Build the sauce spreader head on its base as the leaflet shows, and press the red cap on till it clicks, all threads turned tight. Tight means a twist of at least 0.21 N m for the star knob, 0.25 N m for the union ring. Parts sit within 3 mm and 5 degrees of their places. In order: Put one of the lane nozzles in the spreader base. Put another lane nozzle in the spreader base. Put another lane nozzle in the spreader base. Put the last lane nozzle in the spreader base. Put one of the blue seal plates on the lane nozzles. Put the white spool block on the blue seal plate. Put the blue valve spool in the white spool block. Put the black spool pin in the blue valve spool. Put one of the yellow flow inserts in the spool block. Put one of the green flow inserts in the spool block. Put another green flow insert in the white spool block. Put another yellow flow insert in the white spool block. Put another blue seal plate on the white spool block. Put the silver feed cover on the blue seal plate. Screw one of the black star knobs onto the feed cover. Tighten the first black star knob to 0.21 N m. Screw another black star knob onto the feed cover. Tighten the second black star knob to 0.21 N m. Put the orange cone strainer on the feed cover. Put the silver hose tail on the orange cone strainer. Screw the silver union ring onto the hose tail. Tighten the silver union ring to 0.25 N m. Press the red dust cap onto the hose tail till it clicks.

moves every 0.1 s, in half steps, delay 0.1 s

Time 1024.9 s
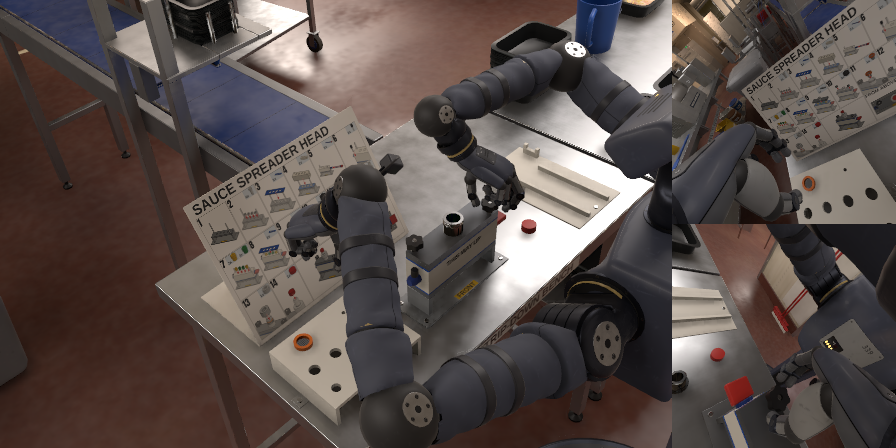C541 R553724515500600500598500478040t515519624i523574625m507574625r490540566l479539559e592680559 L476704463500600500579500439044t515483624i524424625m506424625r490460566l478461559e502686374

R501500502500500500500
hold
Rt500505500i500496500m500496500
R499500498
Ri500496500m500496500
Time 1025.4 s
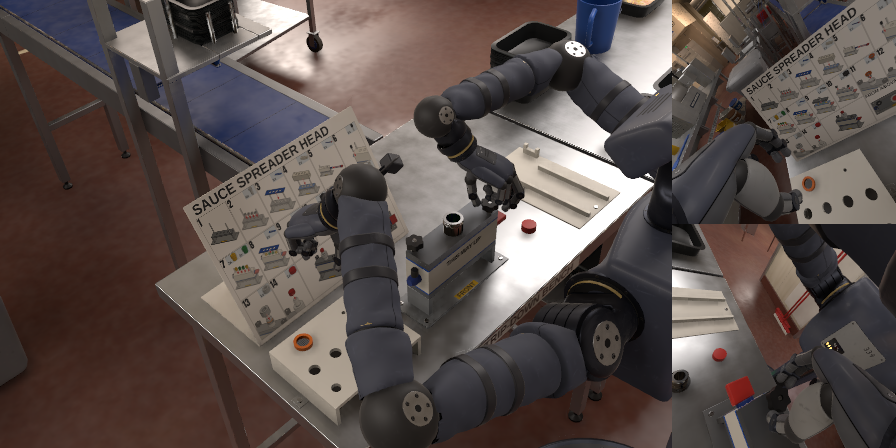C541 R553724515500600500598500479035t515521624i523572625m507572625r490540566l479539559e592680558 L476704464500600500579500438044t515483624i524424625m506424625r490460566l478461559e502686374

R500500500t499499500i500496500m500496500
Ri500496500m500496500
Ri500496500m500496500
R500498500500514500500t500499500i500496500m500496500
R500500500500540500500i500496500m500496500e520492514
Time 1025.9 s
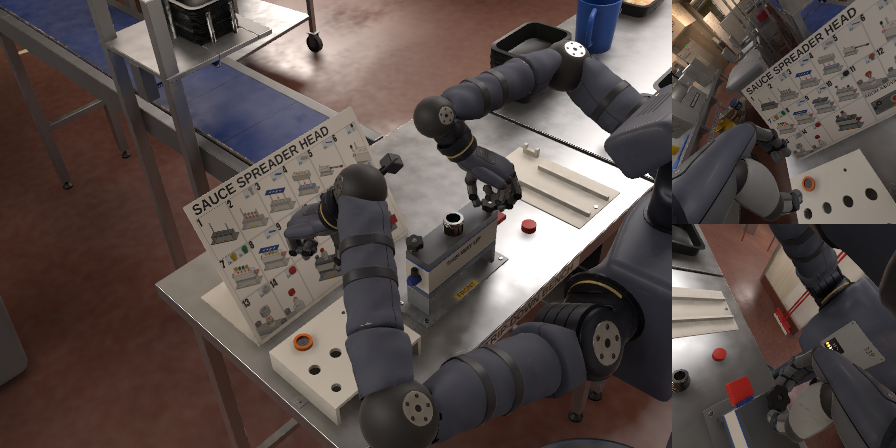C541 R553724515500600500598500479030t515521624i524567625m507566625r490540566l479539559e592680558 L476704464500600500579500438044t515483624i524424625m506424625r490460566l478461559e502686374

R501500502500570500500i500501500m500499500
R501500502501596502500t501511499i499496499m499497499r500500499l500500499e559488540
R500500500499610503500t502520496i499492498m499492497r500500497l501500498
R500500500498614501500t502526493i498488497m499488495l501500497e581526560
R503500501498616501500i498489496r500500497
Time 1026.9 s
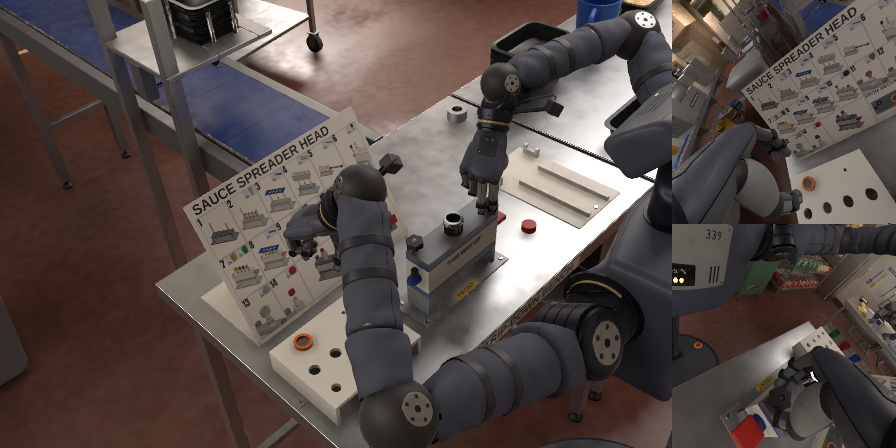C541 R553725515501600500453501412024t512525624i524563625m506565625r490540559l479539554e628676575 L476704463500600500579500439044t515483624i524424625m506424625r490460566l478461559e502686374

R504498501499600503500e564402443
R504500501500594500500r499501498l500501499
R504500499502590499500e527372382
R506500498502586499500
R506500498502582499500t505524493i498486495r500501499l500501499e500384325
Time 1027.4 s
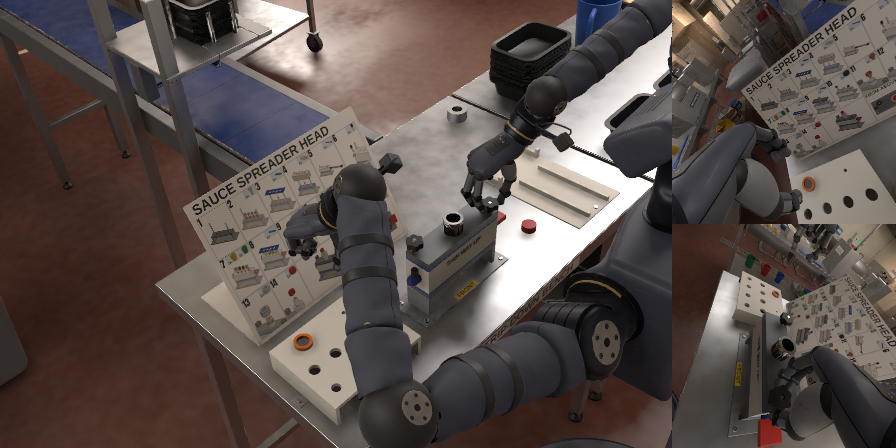C541 R552725515500600499402500481024t514526624i524564625m505565625r490542557l479540552e643649557 L476704464500600500579500439044t515483624i524424625m506424625r490460566l478461559e502686374

R506500498502580499500e488412328
R506500500502582499500e479450378
R506500500502584499500e469480433
R506500500502588499500e455494465
R506500498502600499500e432504489
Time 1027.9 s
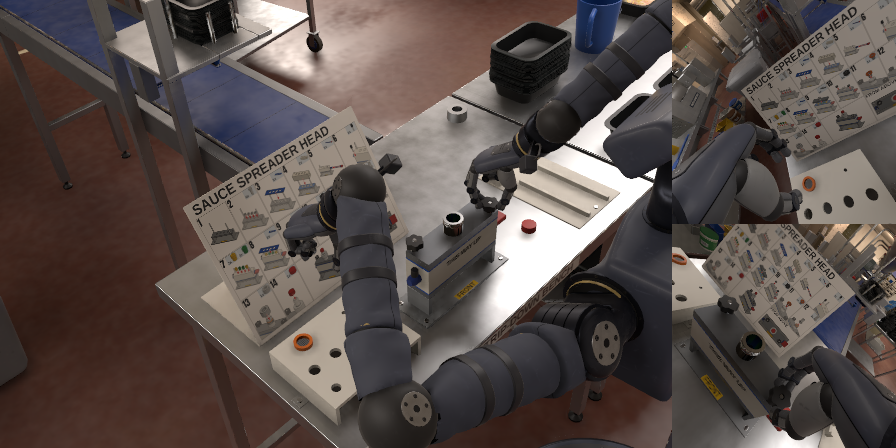C541 R552725516500600499416500554024t514526624i524565625m505565626r490542556l478541551e639631524 L476704464500600500579500438044t515483624i524424625m506424625r490460566l478461559e502686374

R505500496502610499500e408518510
R503500497501614497500e393532526
R503500497499614498500e387548541
R503500497499614498500e394554537
R503500497499616498500e411548513
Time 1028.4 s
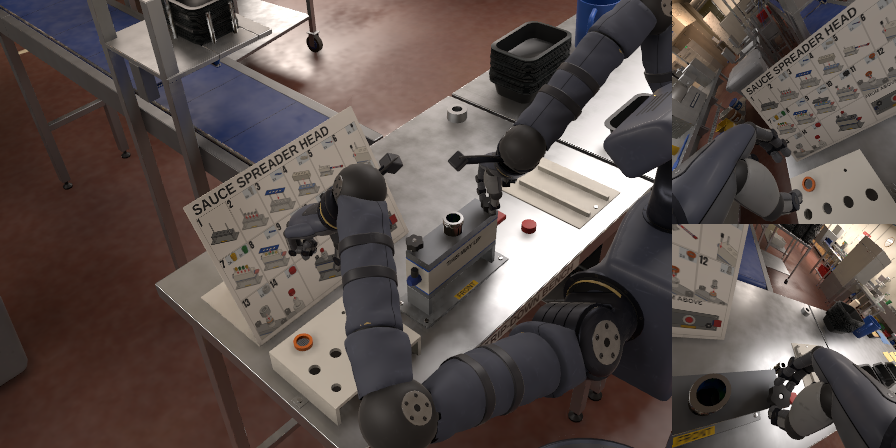C541 R553725516499600499501501600024t516526624i524565626m505565625r490542556l478541551e616637527 L476704464500600500579500438044t515483624i524424625m506424625r490460566l478461559e502686374

R502500495501616497500e423554522
R502500495501608497500e440548522
R503500497499590498500t501523493i497484495r500501500l500501500e473508474
R503500497499566498500e494476432
R501498496500536500500
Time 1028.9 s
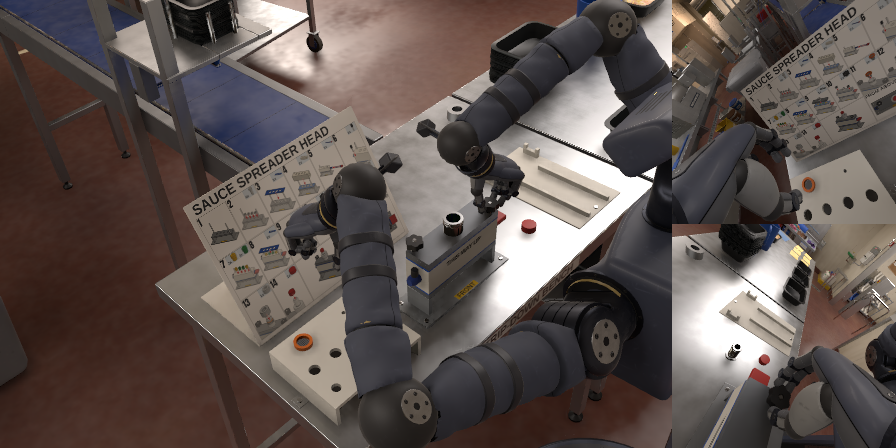C541 R553725516500600500582500557024t516525624i524564625m505564625r490543556l478541551e599646529 L476704464500600500579500438044t515483624i524424625m506424625r490460566l478461559e502686374

Rt501525492m501487495e499494481
hold
hold
Rt500518495i498489497m499491496
Rt500505499i499497499m499497499
Rt500499500i500501500m500501500
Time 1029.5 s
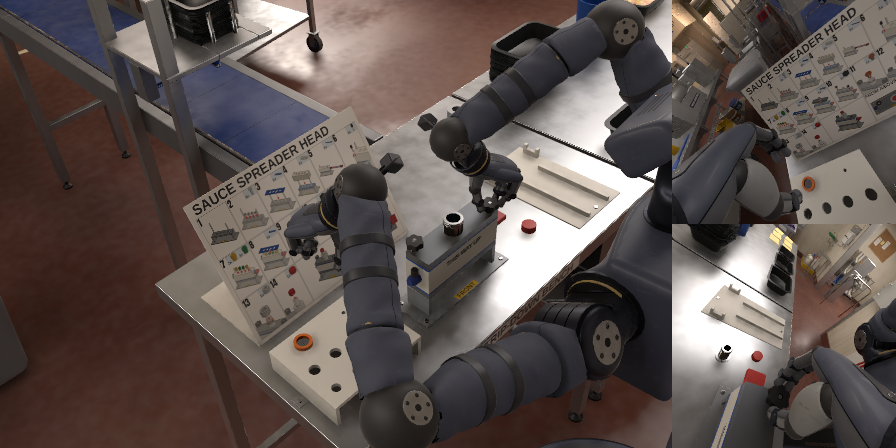C541 R553725515500600500587500549025t516525624i524565626m506564626r490543556l478542551e599644522 L476704464500600500579500438044t515483624i524424625m506424625r490460566l478461559e502686374

R501500497500494500500t500498500i500502500m500502500
R501500497500472500500t500497500i500503500m500503500e503506526
R502500499500446500500t500496500i500504500m500505500e504520558
R501500502500418500500t499494499i499508499m500508499r500500503l500500503
R501500502500396500500t499497500i499507499r500499504l501498505
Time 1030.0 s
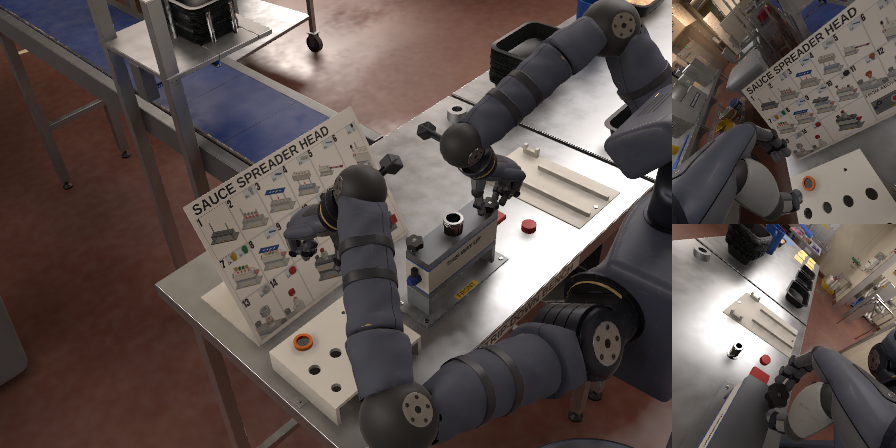C541 R553725515500600500570500571034t516520625i525570626m506570626r490543556l478542551e599646528 L476704463500600500579500439044t515483624i524424625m506424625r490460566l478461559e502686374

R502498499500386500500t499499500i499504500r500496505l500499503
R501498497500386500500t499501500i500500501m500501500r500498505l501498504
R500500500500386500500i500499500r500500504l501499504
R501502502498386501500r500501503l501499503
R501500502498386501500r500500502l500500502
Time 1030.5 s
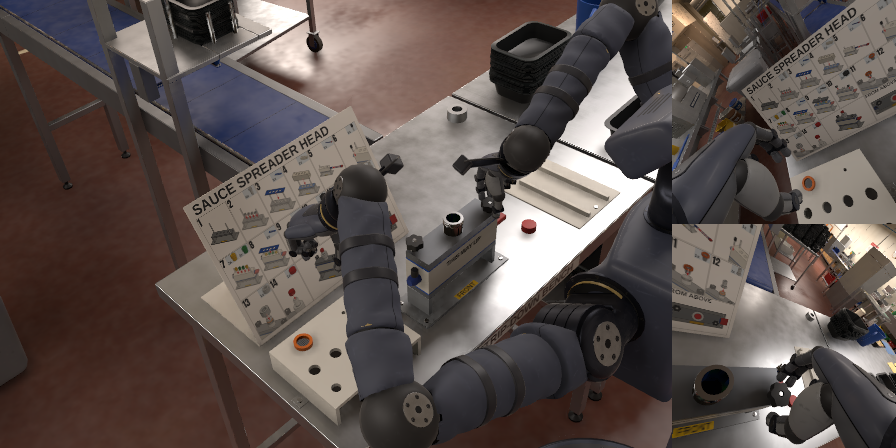C541 R553725515501600500483500599041t515519624i524575626m506575625r490540563l479539558e611646542 L476704463500600500579500438044t515483624i524424625m506424625r490460566l478461559e502686374

R503500501501384502500e576550598
R503500501501384502500r500500501
R503500501500386500500r500500501
R501500502500396500500e565582572
R499502503498404501500
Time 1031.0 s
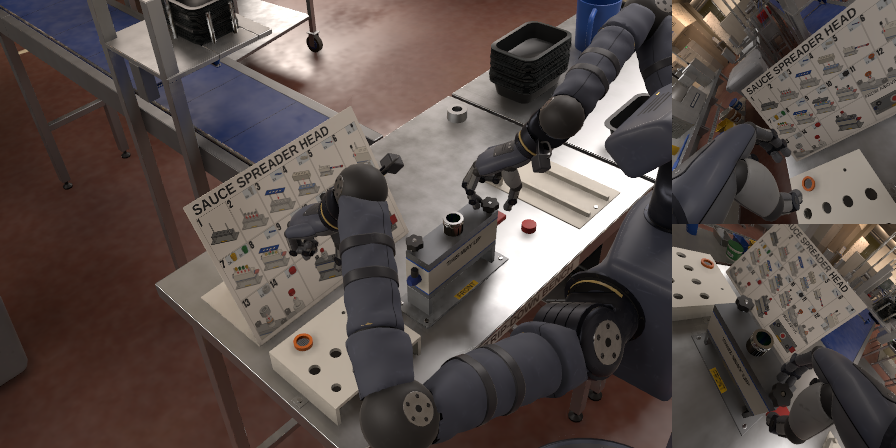C541 R553725515500600501403500523041t515519624i524575625m506575625r490541566l478539560e630662567 L476704464500600500579500438044t515483624i524424625m506424625r490460566l478461559e502686374

R498500501498408501500
R498500501497408499500e496606548
R499500503499408498500e473618542
R499504504499404498500
R499502503500400500500
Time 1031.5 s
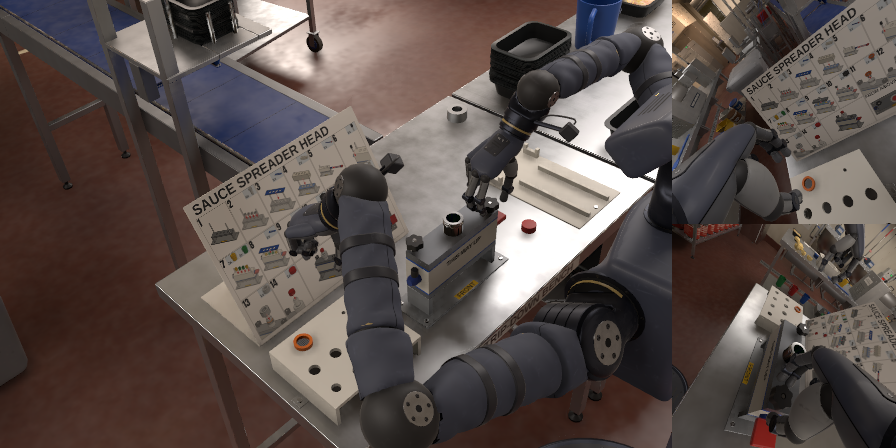C541 R553725515500600501419501441041t515519624i524575625m506575625r490540566l478539560e633687580 L476704464500600500579500439044t515483624i524424625m506424625r490460566l478461559e502686374

R499500498500394500500
R499500498499388498500
R497500499499386498500e405526473
R497502499500384500500
R499502498500384500500
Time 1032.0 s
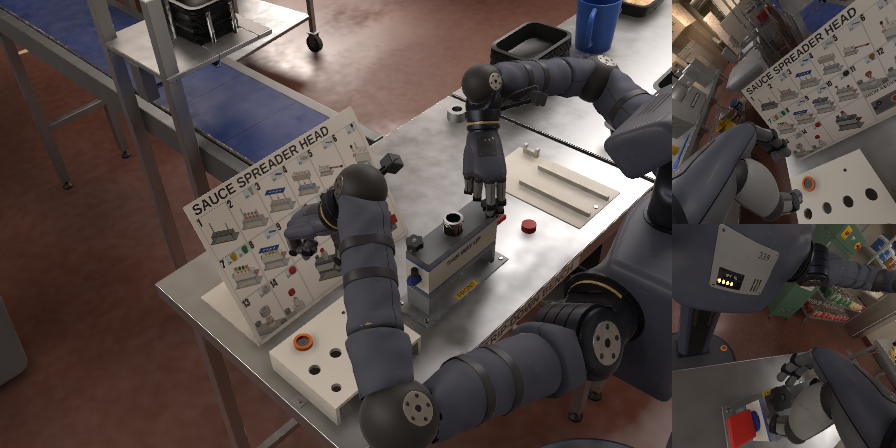C541 R553725516500600500507500400041t515519624i524575625m506575625r490540566l478539560e615700578 L476704464500600500579500439044t515483624i524424625m506424625r490460566l478461559e502686374

R499500498502384499500e406498447
R499500498504386499500e427452446
R499500498504390499500e450410446
R502498499502402499500e472390446
R503498501502420499500e487392447
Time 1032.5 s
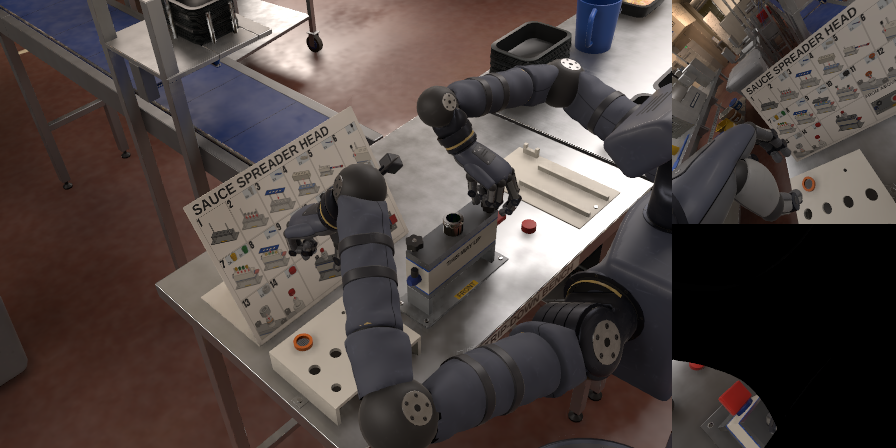C541 R553725515500600499590500456041t515519624i524575625m506575625r490540566l478539560e594693565 L476704464500600500579500438044t515483624i524424625m506424625r490460566l478461559e502686374

R501500502502448499500e496422459
R501500502500476500500
hold
hold
R500500500
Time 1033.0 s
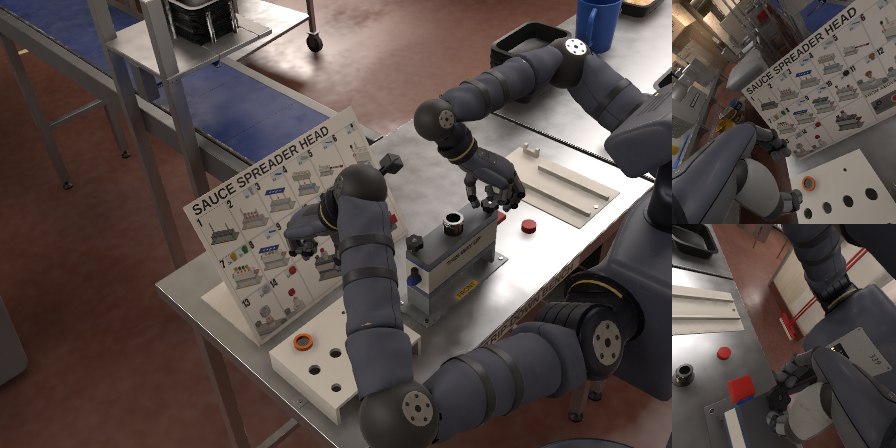C541 R553725515500600500599500487041t515519624i524575625m506575625r490540566l478539560e592678557 L476704464500600500579500438044t515483624i524424625m506424625r490460566l478461559e502686374

Rt500504500i500495500m500496500
hold
Rt500504500i500495500m500496500
Rt500504500i500495500m500496500
Rt500499500i500495500m500496500
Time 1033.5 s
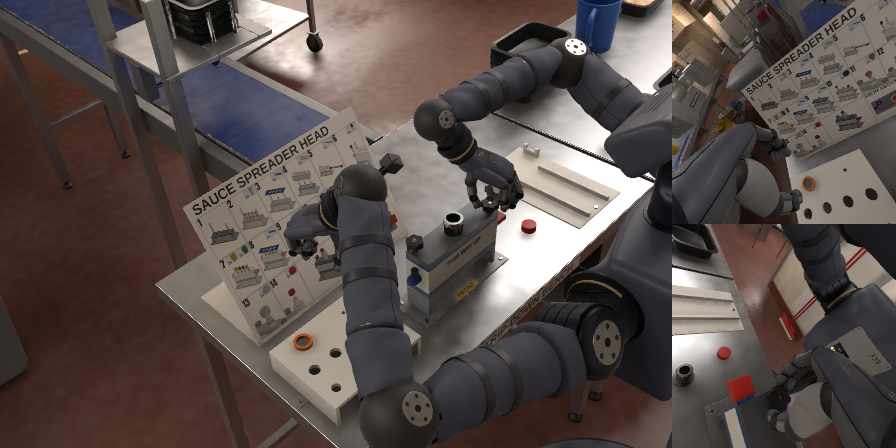C541 R553725515500600500599500487032t515522624i524569625m506570625r490540566l478539560e592678557 L476704464500600500579500438044t515483624i524424625m506424625r490460566l478461559e502686374

Ri500495500m500496500
R502498499500512500500i500498500m500496500e507492502
R500498500500536500500i500501500m500496500
R500500500501564502500m500496500e532492523
R500500500501590502500t500501500i500499500m500501500
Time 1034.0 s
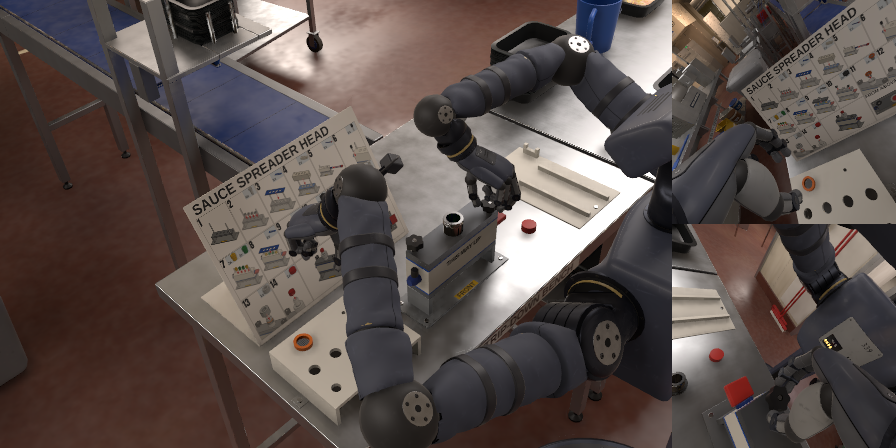C541 R553725515500600500595500469030t515521624i524566626m506565625r490540566l478539560e593677558 L476704463500600500579500438044t515483624i524424625m506424625r490460566l478461559e502686374

R500500500498606501500t501510498i499494498m500496498r500500499l500500499e567492544
R501500502498610501500t502520495i499489497m500491496r500500497l501500497e576516555
R501500502498612501500t503526493i498487496m499488495e579546565
R503498501498612501500r500500497l501501497
R503498501498612501500i498487496r500500497l501500498
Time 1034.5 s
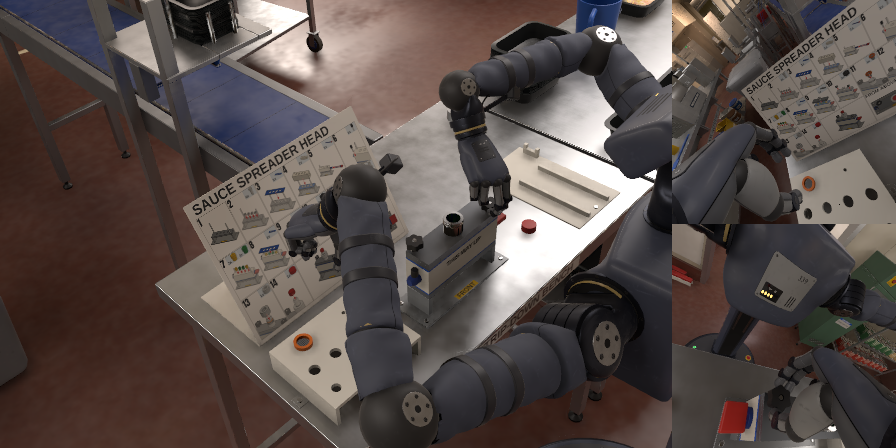C541 R553725515500600500527500404025t514524624i524564625m506564625r490540563l479539557e610680571 L476704464500600500579500439044t515483624i524424625m506424625r490460566l478461559e502686374

R502498499501610502500m500488495r500500497l500500498
R502498499501610502500r500500497l500500498e594452502
R504500499499608503500
R504500499499602503500t505524493r500501497l500501498e575416462
R504498499498596501500
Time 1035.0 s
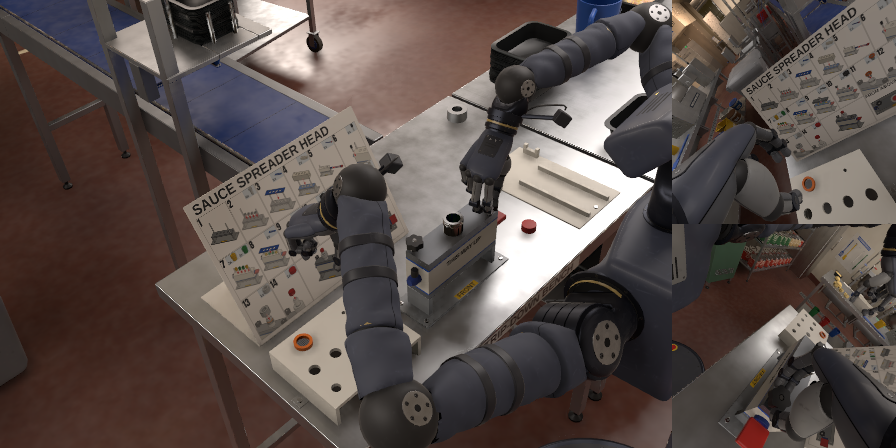C541 R552725515500600500433500426024t513525624i525564625m506564625r490540559l479540554e634672574 L476704464500600500579500438044t515483624i524424625m506424625r490460566l478461559e502686374

R503498497500590500500e539382409
R503500497501588502500i497487496r499501498l500501498
R505500496501588502500
R505500496502588499500e495382310
R503500497502586499500e483418330
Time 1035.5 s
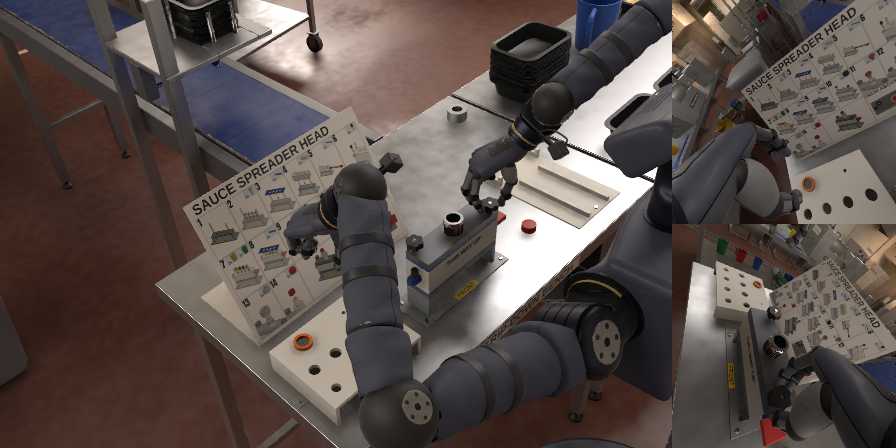C541 R552725515499600499400499500024t513525624i524564625m506564625r490542556l478542551e643642547 L476704464500600500579500438044t515483624i524424625m506424625r490460566l478461559e502686374

R503500497502584499500e474458388
R504500499500592500500t507523493r500501500e459484434
R504500499500604500500e439496462
R503500497502610499500e421508486
R501500496502610499500e405520507
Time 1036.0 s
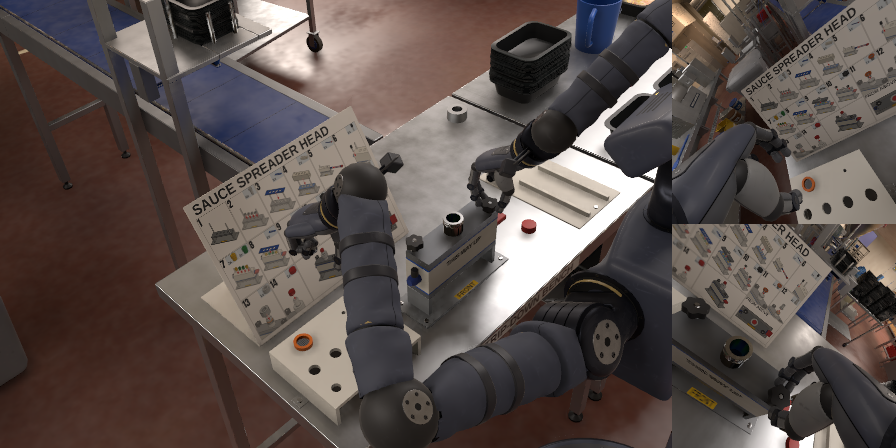C541 R553725516499600499436500576024t516525624i524565626m506564625r490542556l478542551e634630521 L476704464500600500579500438044t515483624i524424625m506424625r490460566l478461559e502686374

R501500496502610499500e398534523
R501500496500610500500e395546534
R501500496499610498500e402552536
R499500496499612498500t502523493i498485495e411560543
R499500496499610498500e424568549
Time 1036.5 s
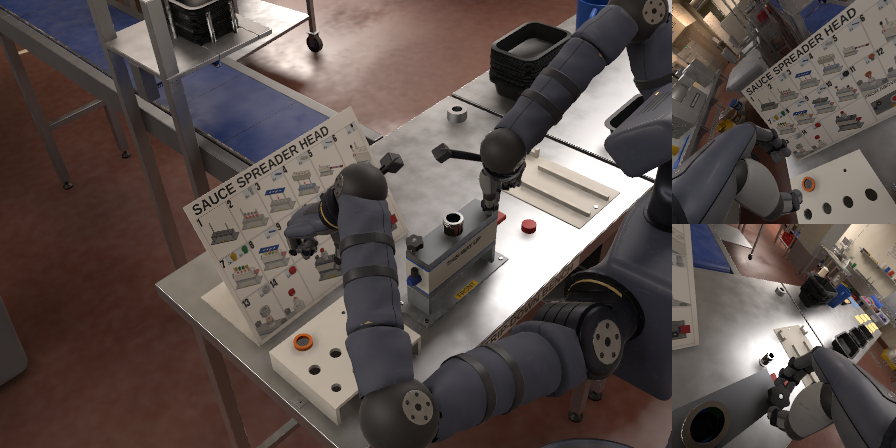C541 R553725516499600500532500595024t517525624i524565626m506564625r490543556l478542551e609639527 L476704464500600500579500438044t515483624i524424625m506424625r490460566l478461559e502686374

R501500497499606498500e455530499
R501500497499594498500e484484432
R501500497502576499500e495468400
R499498498500550500500e498480424
hold
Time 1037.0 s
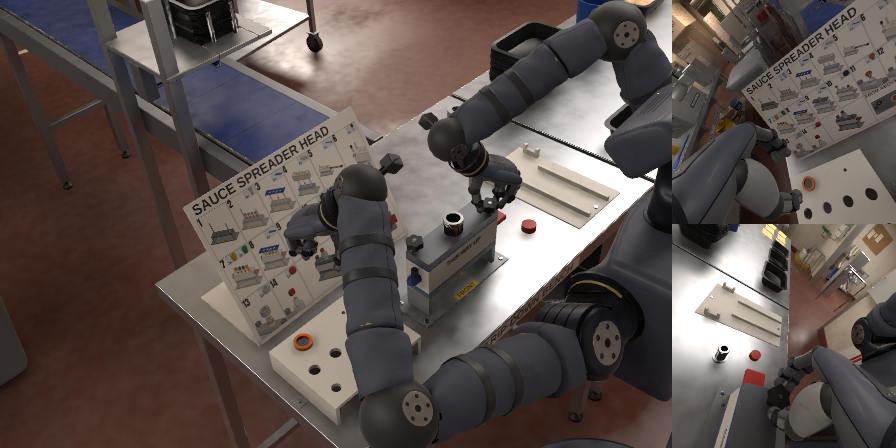C541 R553725515500600501590500544024t516525624i524565625m506563625r490543556l478542551e599643520 L476704464500600500579500439044t515483624i524424625m506424625r490460566l478461559e502686374

R500500500498504501500
hold
Rt502522493m500489496
Rt501511497i499493498m500495498
Rt500499500i499500500m499500500
Rt500498500i500502500m500501500
R500498500t500498500i500503500m500503500
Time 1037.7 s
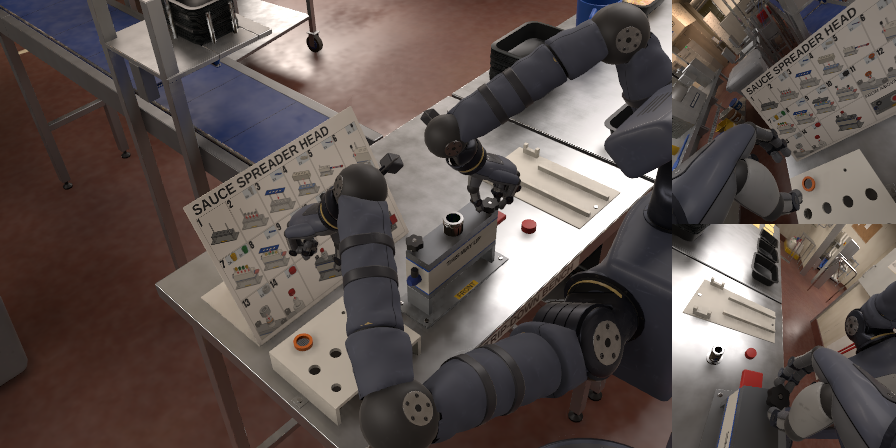C541 R553725515500600500594500535026t516524624i525565626m506564625r490543556l478542551e599642516 L476704464500600500579500438044t515483624i524424625m506424625r490460566l478461559e502686374

R500498500500484500500t500497500i500503500m500504500e502502512
R500500500502458499500t500494500i500508500m500509500r500499502l500499502e504506539
R502502499501430497500t499497500i500506500r500499504l500499503e504520575
R501500502500404500500i499504500r500497505l501497504e510526590
R499500503498390501500r500499506l501499505
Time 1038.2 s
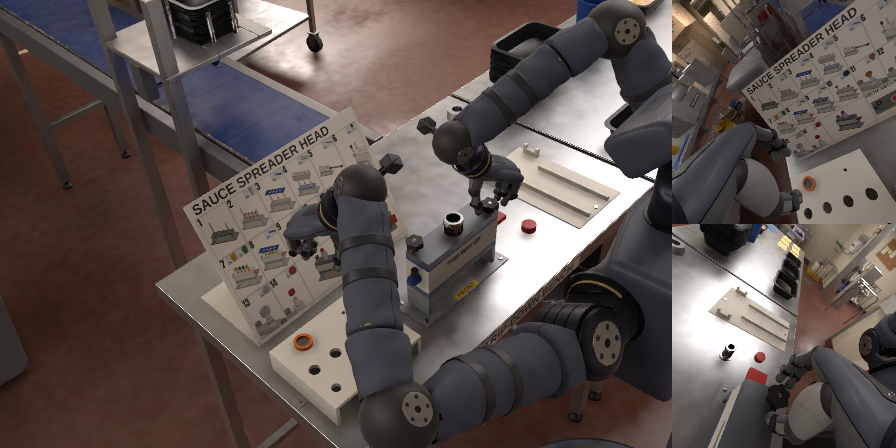C541 R553725515500600501584499554038t516519624i524572626m506572625r490542557l478541552e599644524 L476704463500600500579500438044t515483624i524424625m506424625r490460566l478461559e502686374

R498498501501388502500
R501498497503388501500r500501503l500500503
R501498497502388499500r500500502
R500500500500386500500r500500502l500500502
R501502502500386500500m501500500
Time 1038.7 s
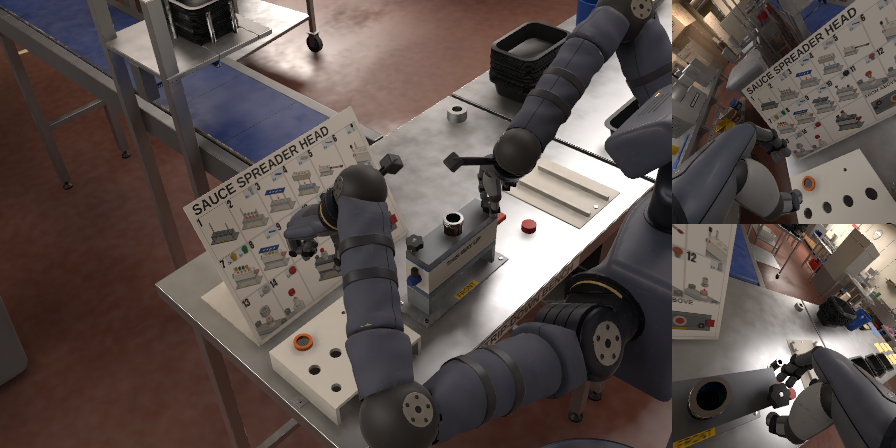C541 R553725515500600501488499599041t515519624i523574626m506575625r490541565l478539558e609646541 L476704463500600500579500438044t515483624i524424625m506424625r490460566l478461559e502686374

R501500502500388500500r500500501
R502500499500388500500e577562595
R502500499500390500500
R501500502500396500500
R499500503498404501500e554578561
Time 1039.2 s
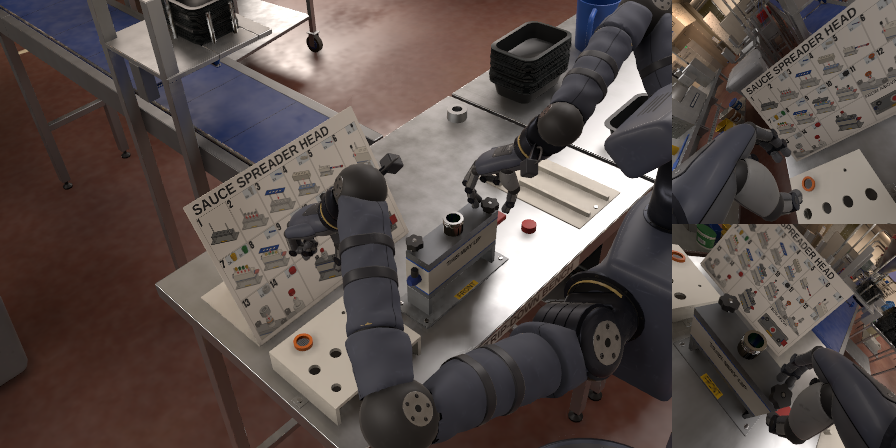C541 R553725515500600501408500538041t515519624i523574626m507575625r490540566l478539560e628660565 L476704464500600500579500438044t515483624i524424625m506424625r490460566l478461559e502686374

R499500503497410499500
R500500500497414499500e523558534
R500500500497414499500
R498500501500412500500
R499502503500408500500
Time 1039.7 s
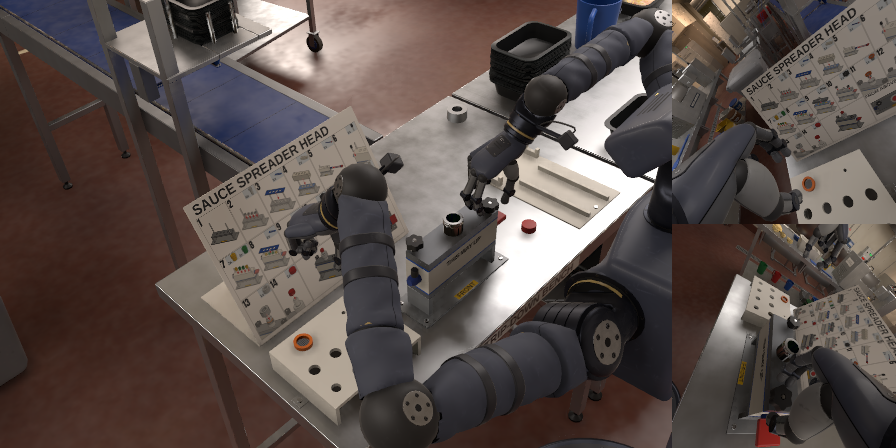C541 R553725515500600501410500456041t515519624i523574626m507575625r490540566l478539560e636678577 L476704464500600500579500438044t515483624i524424625m506424625r490460566l478461559e502686374

R499502503499402498500e446556509
R498502501499394498500
R499500498500388500500e410538486
R499500498500386500500
R500500500502386499500
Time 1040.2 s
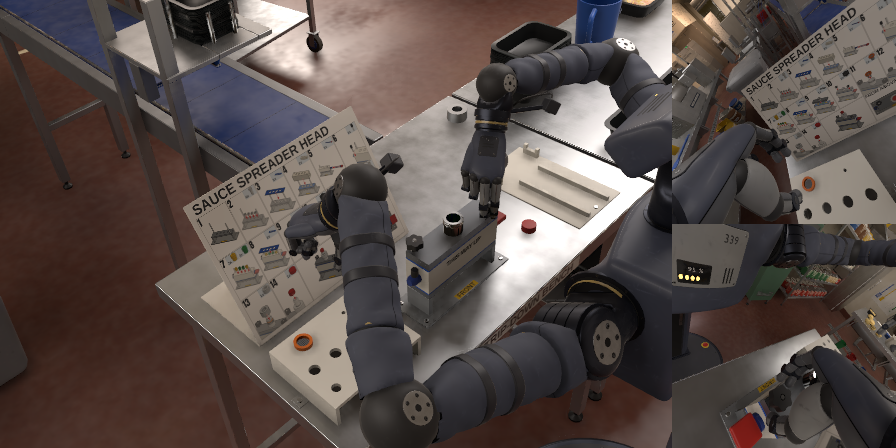C541 R553725515500600500482500402041t515519624i523574626m507575625r490540566l478539560e620693579 L476704464500600500579500439044t515483624i524424625m506424625r490460566l478461559e502686374

R498502501502388499500e401512455
R498500501502406499500
R499500498501430497500
R502500499504462499500
R503500501504486499500
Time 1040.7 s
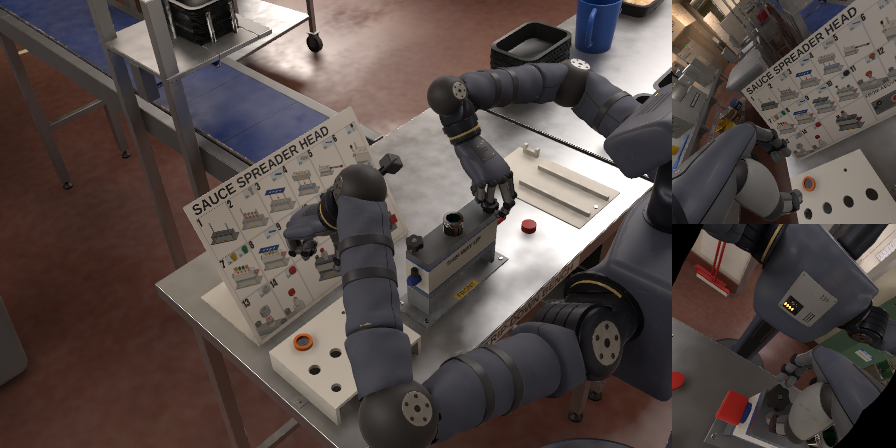C541 R553725515499600499566499425041t515519624i523574626m507575625r490540566l478539560e598697569 L476704464500600500579500439044t515483624i524424625m506424625r490460566l478461559e502686374

hold
R500500500
Rt500504500i500495500m500496500
Rt500505500i500494500m500495500
Ri500494500m500495500
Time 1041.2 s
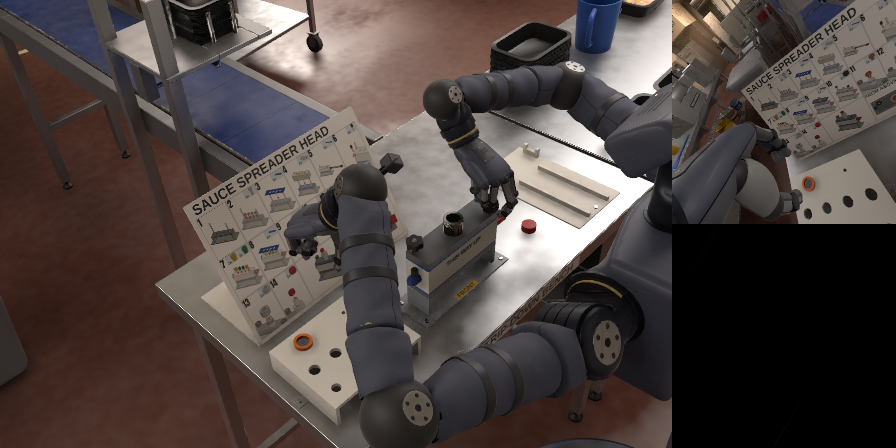C541 R553725515500600500570500429039t515519624i523573626m507574625r490540566l478539560e597697568 L476704464500600500579500438044t515483624i524424625m506424625r490460566l478461559e502686374

Rt500504500i500494500m500495500
Rt500499500i500494500m500495500
Ri500494500m500495500
R500498500500504500500i500499499m500495500
R500500500500524500500t500505499i500495498m500498499e522494513
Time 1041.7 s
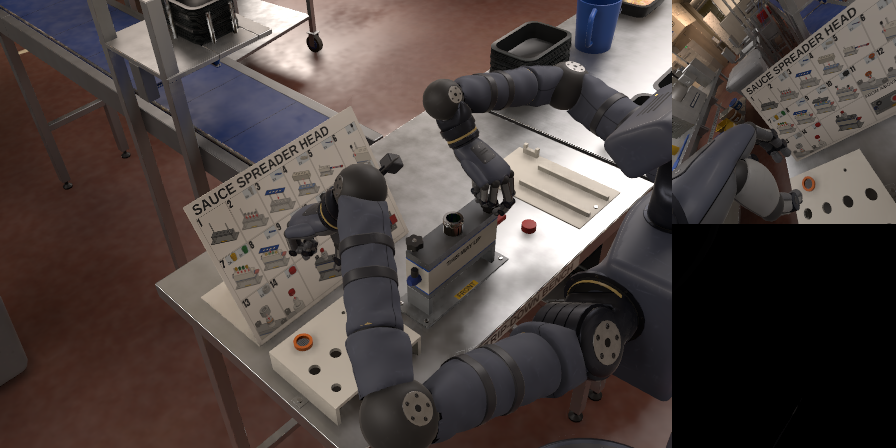C541 R553725515500600500570500429029t515522624i524566626m507566625r490540566l478539560e597697568 L476704464500600500579500438044t515483624i524424625m506424625r490460566l478461559e502686374

R501500502501552502500t501515497i499491497m499494497r500500498l501500498
R501500502501582502500t502524494i498487496m499490495r500500497e569490539
R501500502498604501500r500500497l501500497
R501500502498612501500t504525493i498486496m499489495r500500497e600484540
R503500501498614501500t505524493r500500497l500500498
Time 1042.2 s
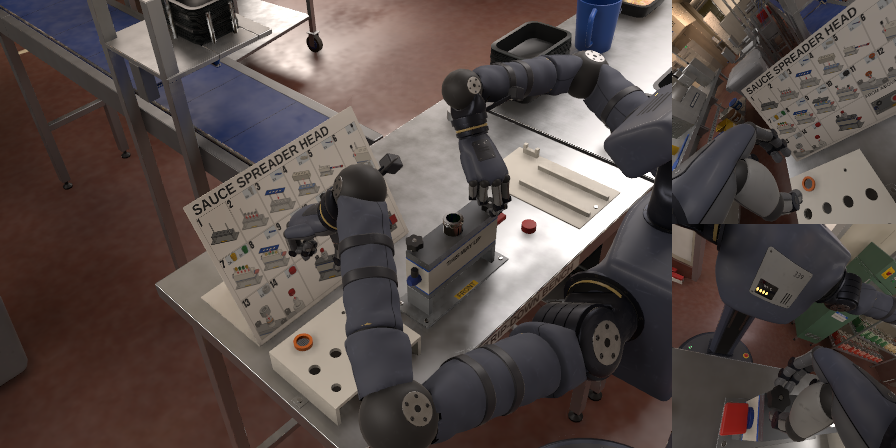C541 R553725515500600501521501402025t513524624i524564625m506564625r490540563l479539557e610695575 L476704464500600500579500438044t515483624i524424625m506424625r490460566l478461559e502686374

R503498501499612503500r500500497l500500498
R503500501499610503500t506524493r500500497l500500498e590450508
R504500501498604501500
R504500501500596500500i497485495r500501497l500501498
R504500499500590500500
